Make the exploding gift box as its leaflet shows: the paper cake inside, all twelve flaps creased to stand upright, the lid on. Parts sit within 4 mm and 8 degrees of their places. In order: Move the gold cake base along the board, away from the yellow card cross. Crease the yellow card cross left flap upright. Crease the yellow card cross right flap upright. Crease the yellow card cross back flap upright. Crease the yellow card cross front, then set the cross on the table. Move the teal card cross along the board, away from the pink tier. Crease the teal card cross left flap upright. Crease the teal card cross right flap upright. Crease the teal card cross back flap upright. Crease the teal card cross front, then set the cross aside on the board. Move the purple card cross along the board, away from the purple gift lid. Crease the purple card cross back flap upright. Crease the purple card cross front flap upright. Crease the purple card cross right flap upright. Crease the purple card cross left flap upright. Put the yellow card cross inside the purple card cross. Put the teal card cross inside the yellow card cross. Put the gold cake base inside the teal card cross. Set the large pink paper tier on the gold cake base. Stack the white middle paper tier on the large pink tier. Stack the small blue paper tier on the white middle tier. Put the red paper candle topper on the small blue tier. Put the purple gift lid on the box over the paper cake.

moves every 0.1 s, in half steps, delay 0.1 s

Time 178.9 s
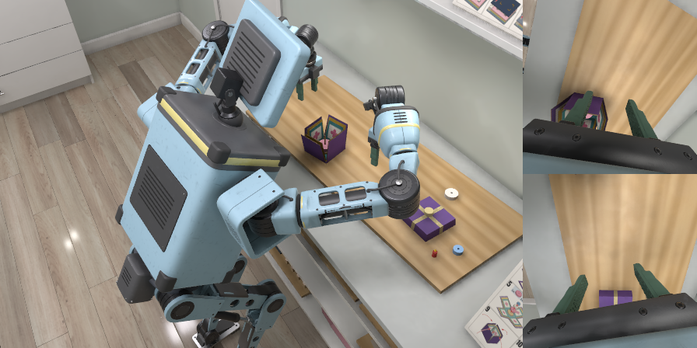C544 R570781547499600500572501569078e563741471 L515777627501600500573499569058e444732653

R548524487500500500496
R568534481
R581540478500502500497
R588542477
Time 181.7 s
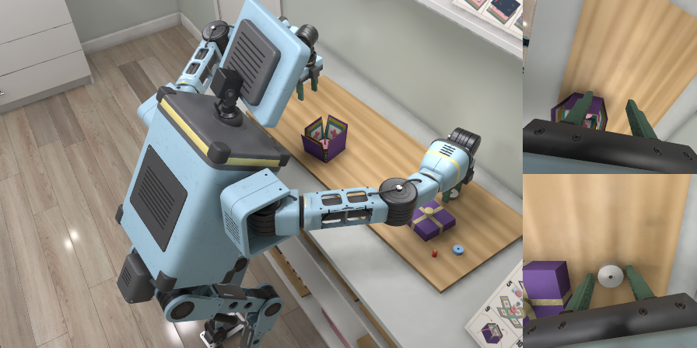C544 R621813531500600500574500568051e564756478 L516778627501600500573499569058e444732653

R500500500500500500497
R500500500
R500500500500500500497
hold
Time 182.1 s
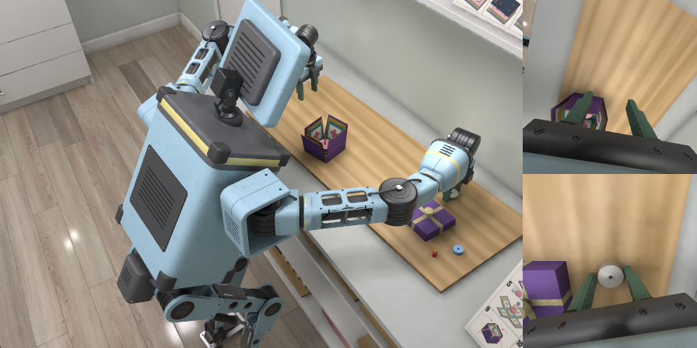C544 R621813531500600500574500568045e564756478 L516778627501600500573499569058e444732653

R500500500500500500497
hold
R500500500500500500497
hold
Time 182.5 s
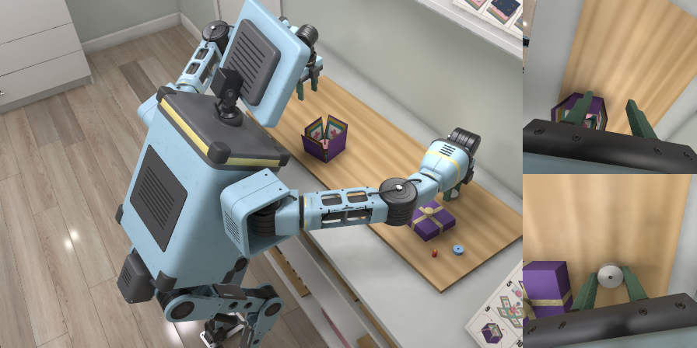C544 R621813531500600500574500568039e564756479 L516778627501600500573499569058e444732653

R500500500500500500497
hold
R500500500500500500497
hold
R500500500500500500497
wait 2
R497480501 L485500524
R491458505 L468500551
R472442518 L452500575
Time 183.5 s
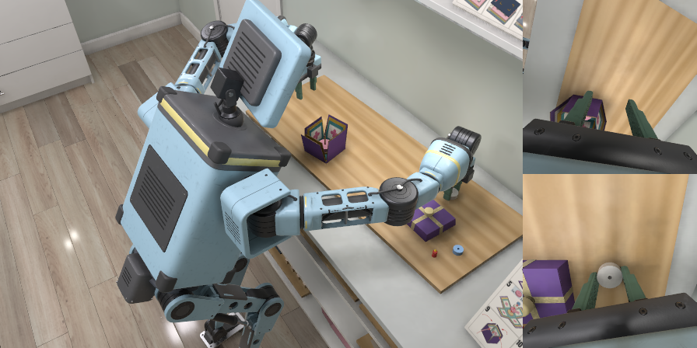C544 R621810531500600500574500568039e564756478 L514778630501600500573499569058e442732654

R453438529 L445500587e432512524
R441436537 L450500580e439508518
R434438542 L461500561e453504511
R427444548e497468505 L478500534e473502505
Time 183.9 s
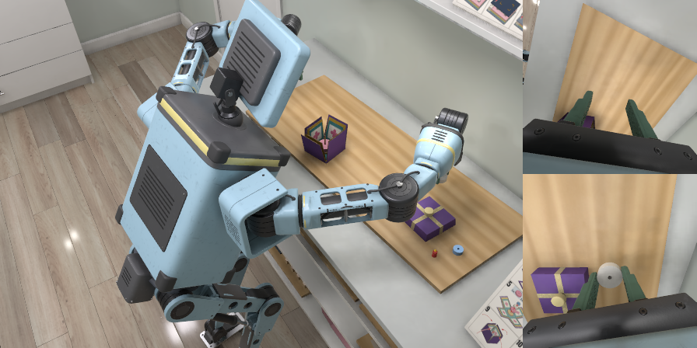C544 R610797538500600500574500568039e564750476 L503778647501600500573500569058e429735659

R421454552 Le493500501
R418466553
R415478555
R414488557
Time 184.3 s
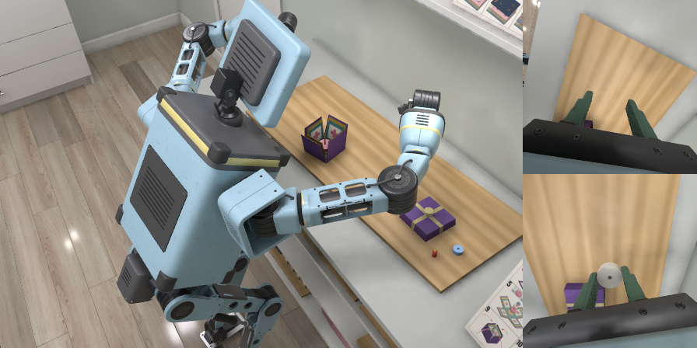C544 R593787549500600500574500568039e564745478 L501778649501600500573500569058e426735659

R412496556
R412500556
R414502557
R413502559
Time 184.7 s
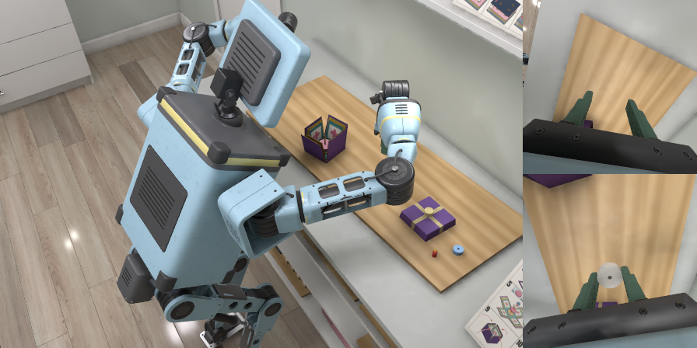C544 R574786562500600500574500568039e563744485 L501778649501600500573500569058e426735659

R411502558
R412500556e485488557
R414500557
R414500557
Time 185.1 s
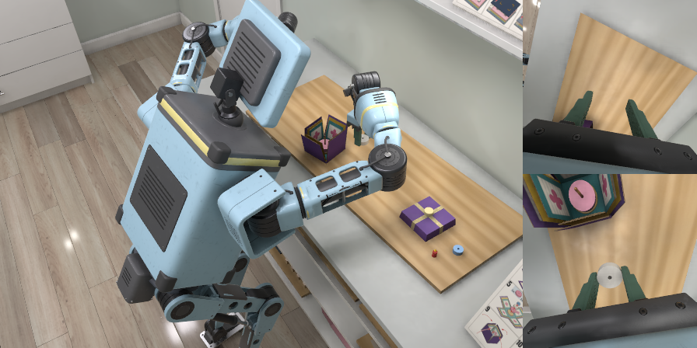C544 R556786574500600500574500568039e560743496 L501778649501600500573500569058e426735659

R414500557
R424500551
R436500543
R462500524
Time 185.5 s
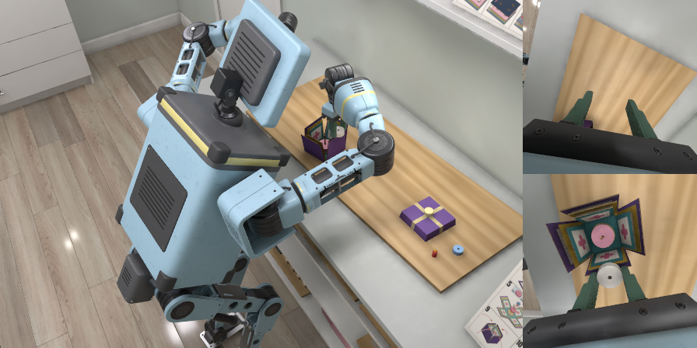C544 R538787586500600500574500568039e555742510 L501778649501600500573500569058e426735659

hold
R500500500
hold
R499500502
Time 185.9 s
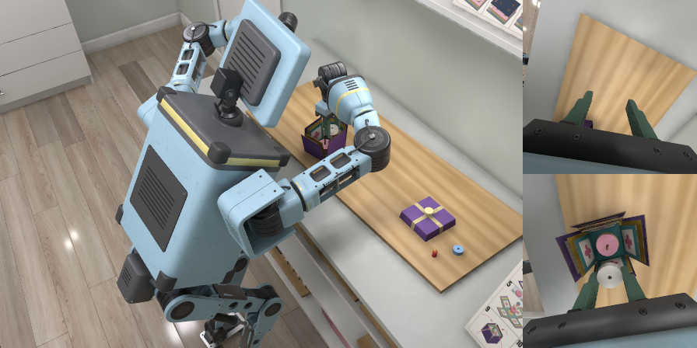C544 R535787588500600500574500568039e553741513 L501778649501600500573500569058e426735659

R490500513
R479502526
R476512528
R479524526
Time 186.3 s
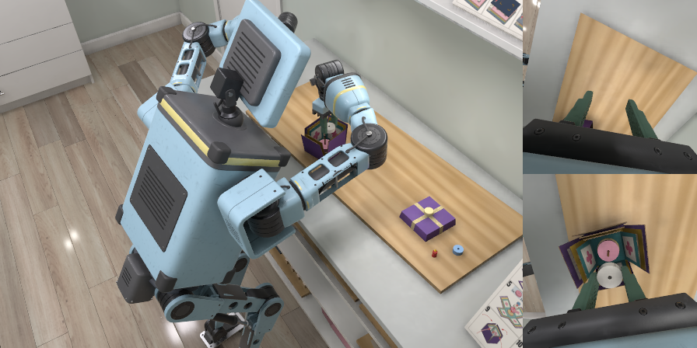C544 R532787592500600500574500568039e551741516 L501778649501600500573500569058e426735659

R488536516
R497540505
R500536500
R500532500
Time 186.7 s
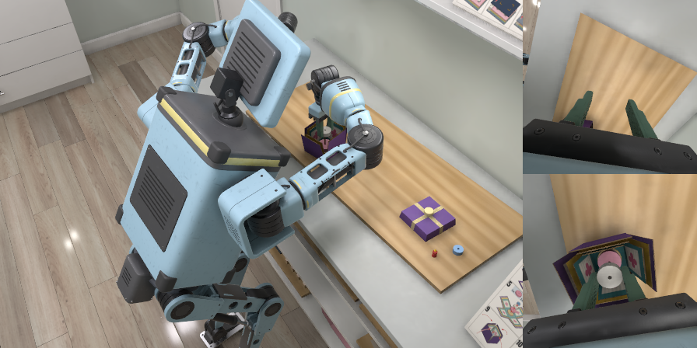C544 R530794594500600500574500568039e549745520 L501778649501600500573500569058e426735659

R500536500
R500542500
R498538499
R498530499
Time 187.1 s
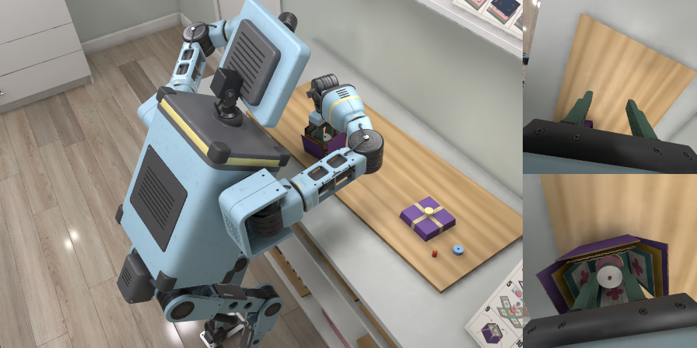C544 R530803595500600500574500568039e550749520 L501778649501600500573500569058e426735659

R498518499
hold
R500500500
hold
R500500500500500500507
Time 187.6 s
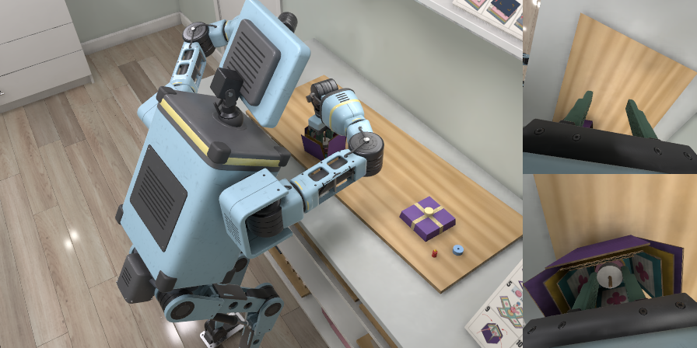C544 R530806594500600500574500568039e550751520 L501778649501600500573500569058e426735659

hold
R500494500
R500472500
R500446500
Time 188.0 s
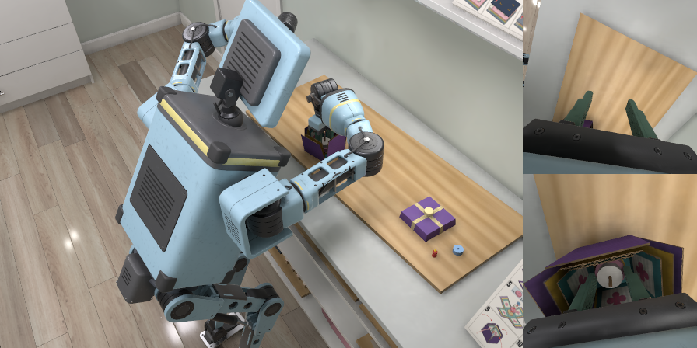C544 R530806594500600500574500568046e550751520 L501778649501600500573500569058e426735659

R500426500
R501418498
R511434485
R523458469
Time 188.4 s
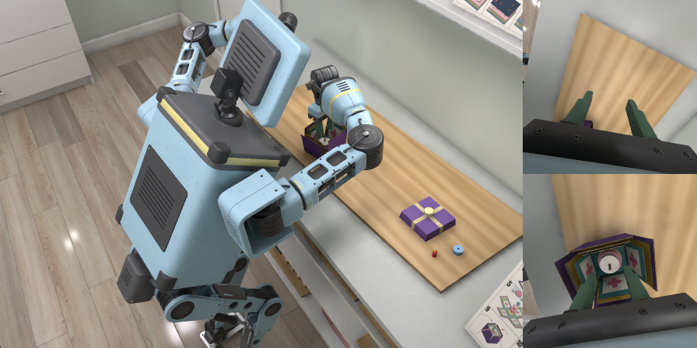C544 R530791594500600501574499568046e549744520 L501778649501600500573500569058e426735659

R542482442
R557494419
R565500407e544496406
R568500406e535496401
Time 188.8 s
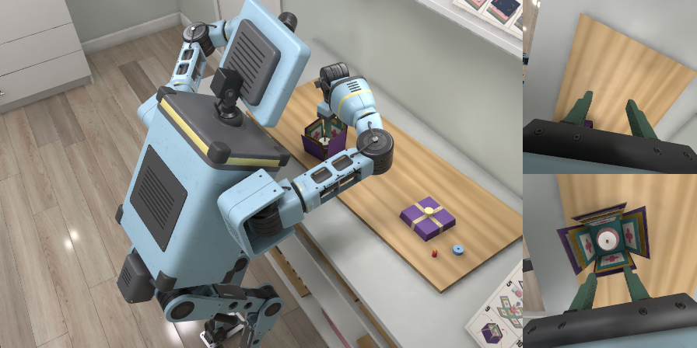C544 R538785583500600501574499568046e556742508 L501778649501600500573500569058e426735659

R567498408e528506405
R567500408e522508404
R568500406
R567498408
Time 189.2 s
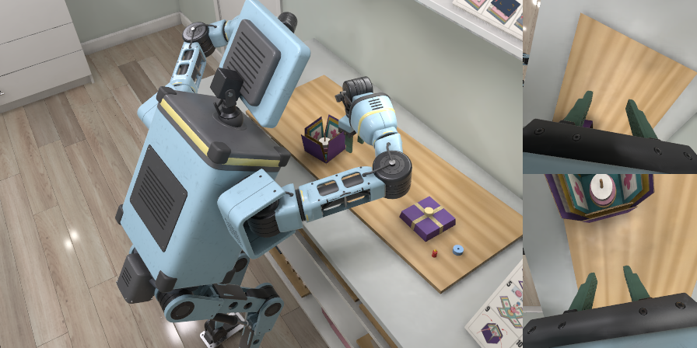C544 R552785562500600501574500568046e562742486 L501778649501600500573500569058e426735659

R566500409498500499500
R567500408
R568500406
R567500408
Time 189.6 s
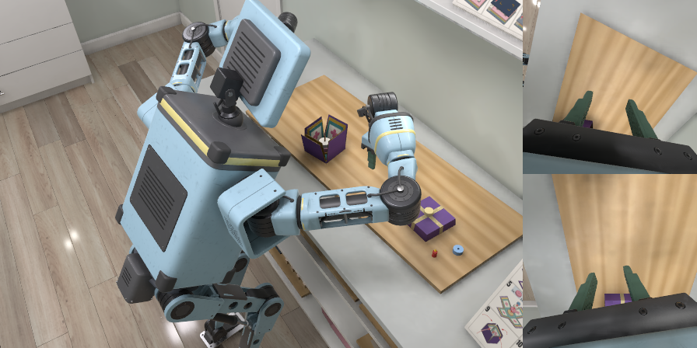C544 R567785542500600500573500568046e563744466 L501778649501600500573500569058e426735659

R567500408e484502420
R567498408
R566498409
R567500408
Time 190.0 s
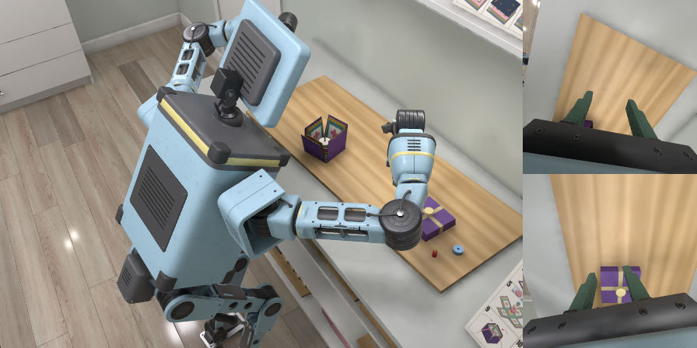C544 R582785522500600500573500568046e560746449 L501778649501600500573500569058e426735659

R567504408
R566510409500498500500
R564524413
R563538417e483510466
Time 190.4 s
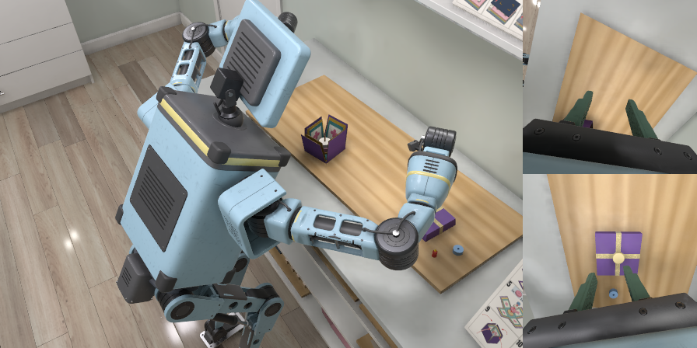C544 R596786501499600501573500568046e556748437 L501778649501600500573500569058e426735659

R557558425e485510471
R551570433
R540568446
R529554461
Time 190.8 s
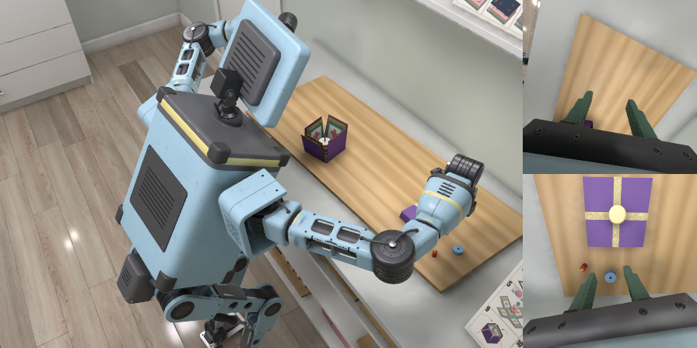C544 R608798484499600500573500569046e553751431 L501778649501600500573500569058e426735659

R515532478
hold
hold
hold
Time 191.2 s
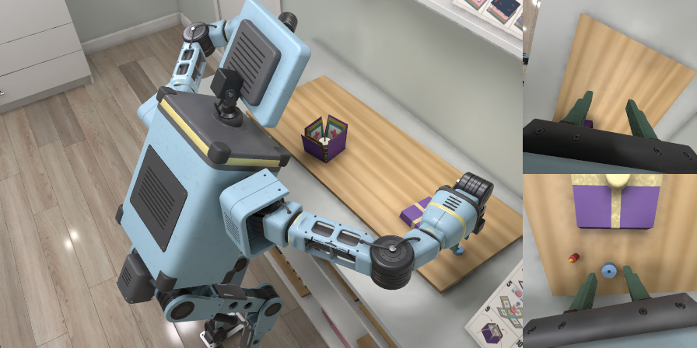C544 R612805479500600500573500569046e552753430 L501778649501600500573500569058e426735659

hold
R502514496
R502528492
R500534491
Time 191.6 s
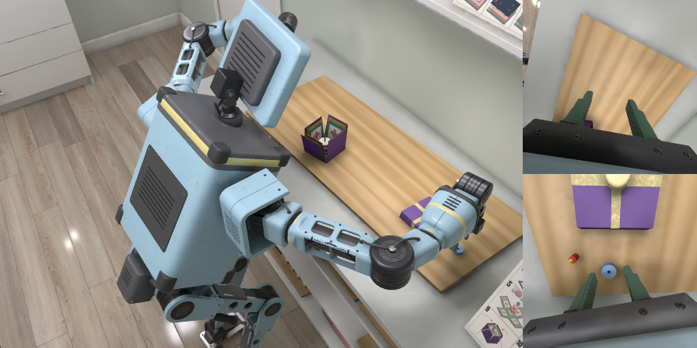C544 R612806479500600500573500569046e552754430 L501778649501600500573500569058e426735659

R500530496
R500518500
hold
hold
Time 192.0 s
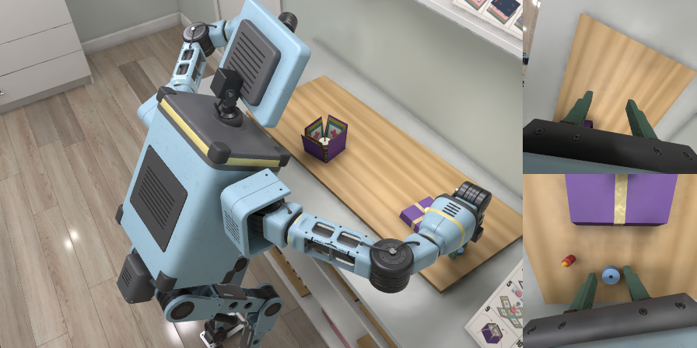C544 R612812477500600500573500569046e552755429 L501778649501600500573500569058e426735659

R500500500500500500497
hold
hold
R500500500500500500497
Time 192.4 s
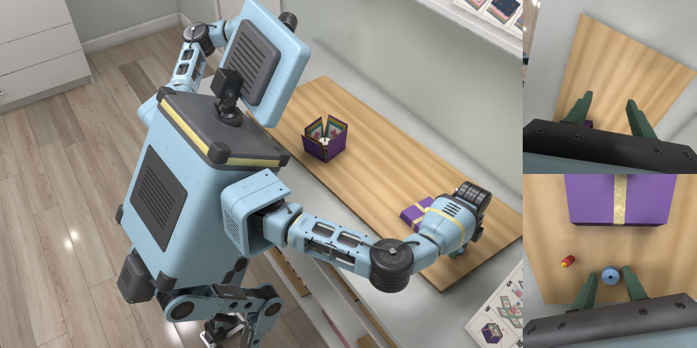C544 R612812477500600500573500569043e552755429 L501778649501600500573500569058e426735659

hold
R500500500500500500497
hold
R500500500500500500497
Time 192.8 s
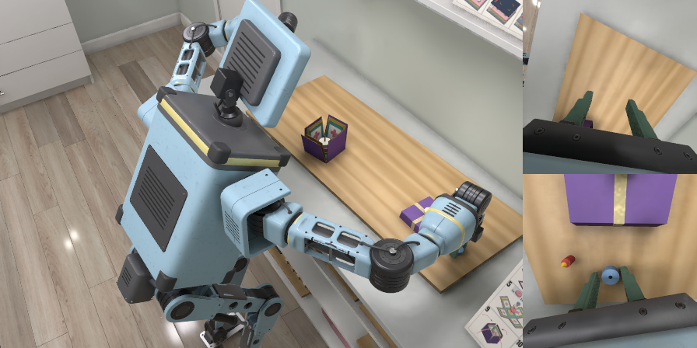C544 R612812477500600500573500569037e552755429 L501778649501600500573500569058e426735659

hold
R500500500500500500497
hold
R500500500500500500497
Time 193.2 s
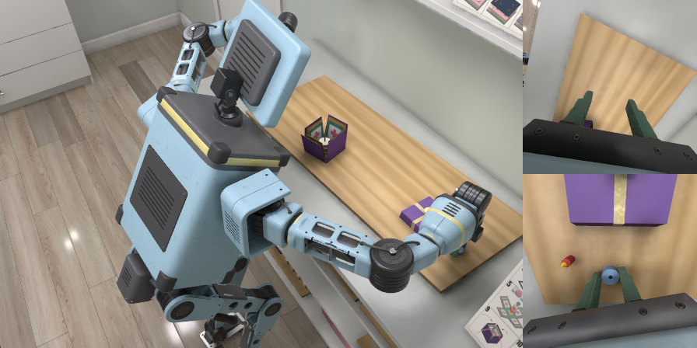C544 R612812477500600500573500569031e552755429 L501778649501600500573500569058e426735659

hold
R500500500500500500497
hold
R500500500500500500497
hold
R500500500500500500497
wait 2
R498478504
R493458510
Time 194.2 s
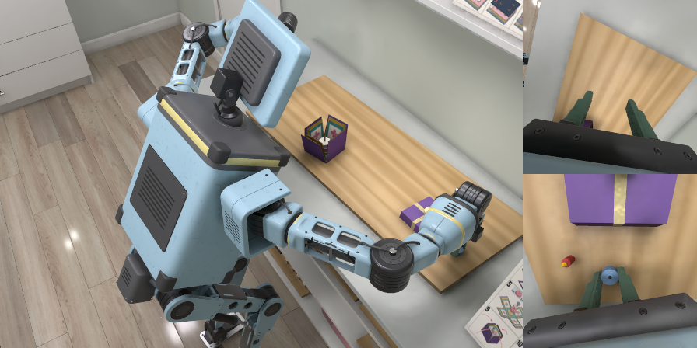C544 R612812477500600500573500569027e552755429 L501778649501600500573500569058e426735659

R477448531
R461450550
R450448570
R444448578
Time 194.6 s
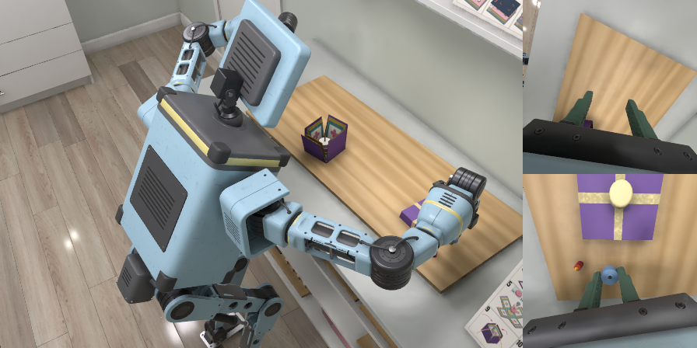C544 R608802484500600500573500569027e552753430 L501778649501600500573500569058e426735659

R443450580e514480526
R443452581e518476537
R440460582
R438468586
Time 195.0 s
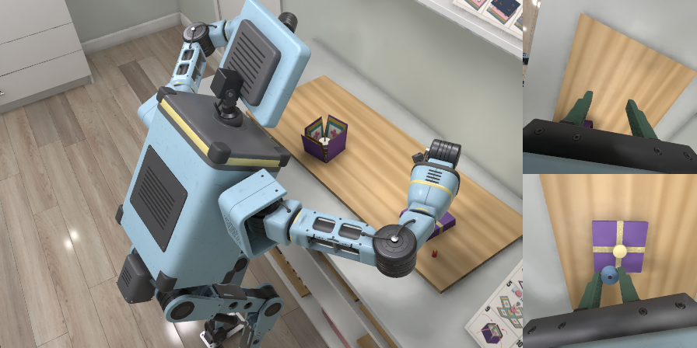C544 R596791501500600500573500568027e555749436 L501778649501600500573500569058e426735659

R437480588
R437488590
R437496590e520488567
R436500591e517486572
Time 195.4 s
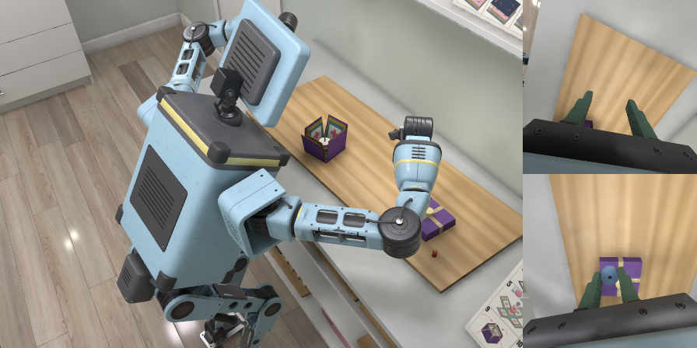C544 R582786520500600500573500568027e560747448 L501778649501600500573500569058e426735659

R437500590
R437500590
R437500590
R437500590
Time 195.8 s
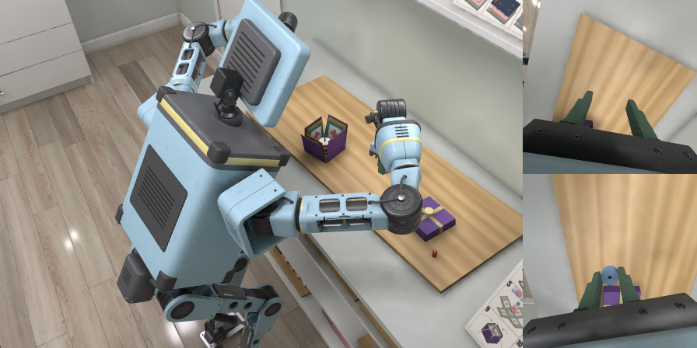C544 R568786540500600500573500568027e563745464 L501778649501600500573500569058e426735659

R436500591
R436500591e491488595
R437500590e485486594
R437500590e480492592
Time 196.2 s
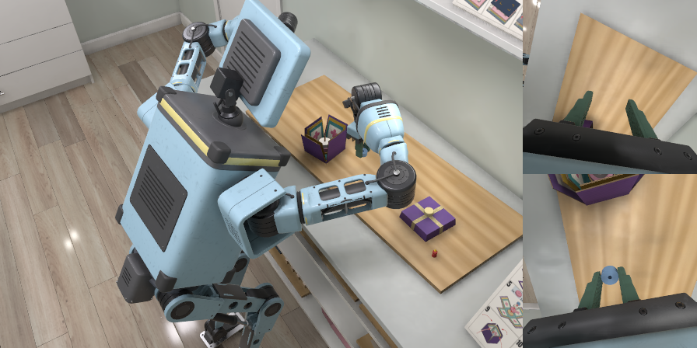C544 R554786560500600500573500569027e563743484 L501778649501600500573500569058e426735659

R436500591e473496597
R437500590e467490595
R443500581e462496586
R452498570e465496572
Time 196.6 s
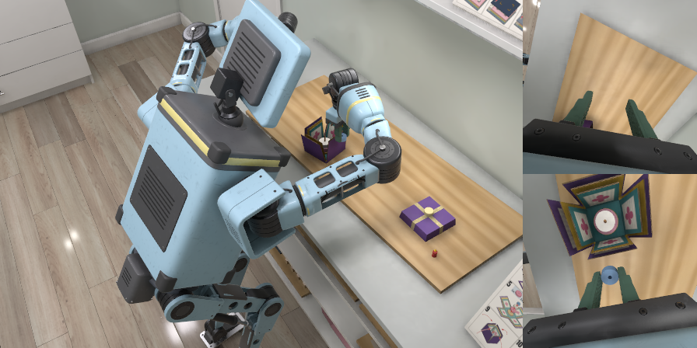C544 R540786580500600500573500568027e557741505 L501778649501600500573500569058e426735659

R470500541
R491502514
R502500501
hold
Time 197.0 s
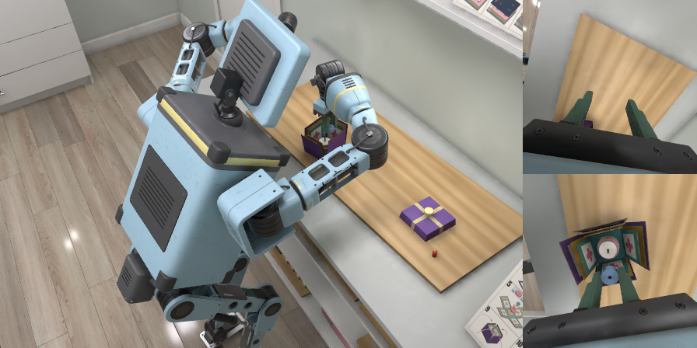C544 R534786590500600500573500568027e552741515 L501778649501600500573500569058e426735659

R497500501
R488502512
R479506521
R481522522
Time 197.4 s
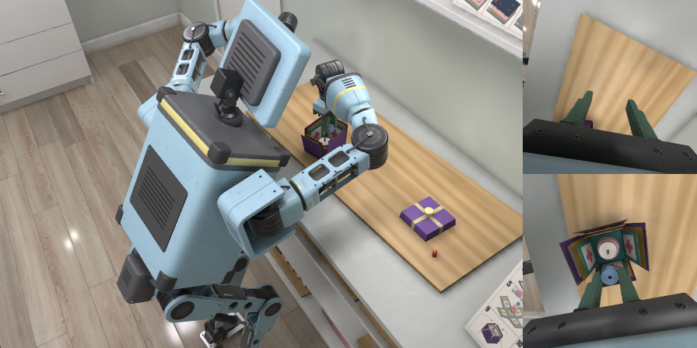C544 R533786591500600500573500568027e551741516 L501778649501600500573500569058e426735659

R489536515
R495542506
R499538502
R500534500
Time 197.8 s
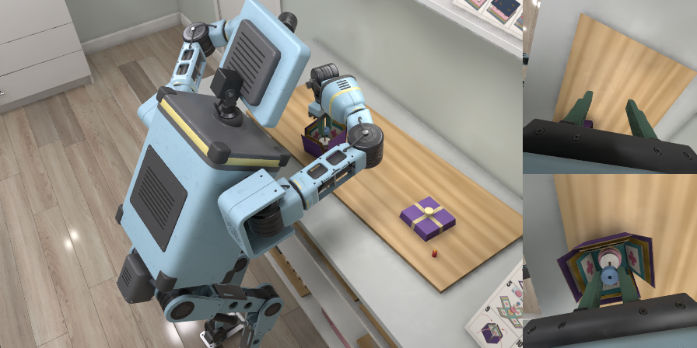C544 R530793594500600500573500569027e550744520 L501778649501600500573500569058e426735659

R500532500
R500534500
R500530500
R500518500
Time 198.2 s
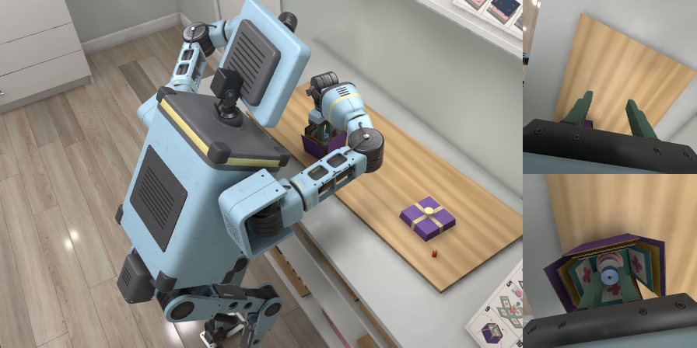C544 R530800594500600500573500569027e550748520 L501778649501600500573500569058e426735659

hold
hold
R500502500499500502506
hold
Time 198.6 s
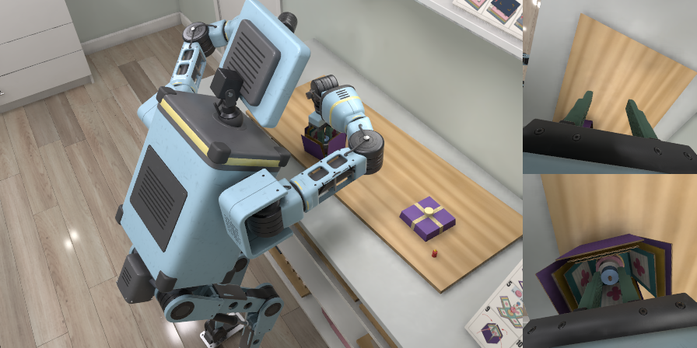C544 R530802594500600500573499569027e550749519 L501778649501600500573500569058e426735659

R500500500500500500500
hold
R500484500
R500460500
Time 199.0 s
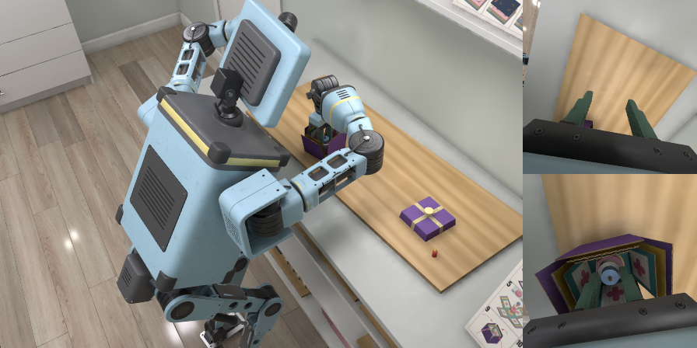C544 R530802594500600500573500569033e550750520 L501778649501600500573500569058e426735659

R500438500
R501426498
R509438485
R521462459
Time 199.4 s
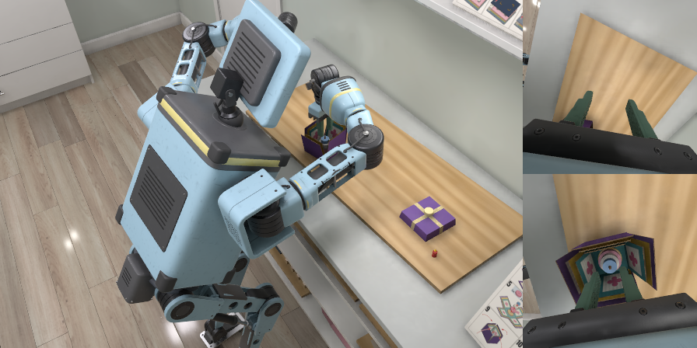C544 R530791594500600500573500569033e550743519 L501778649501600500573500569058e426735659

R537486434
R549494413
R554498402
R556500398e536502398
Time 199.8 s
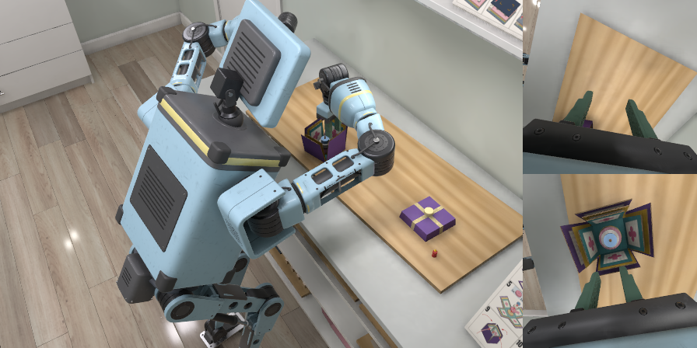C544 R537785581500600500573500568033e556742507 L501778649501600500573500569058e426735659

R555502400e527500398
R557500401
R557500401
R554500402
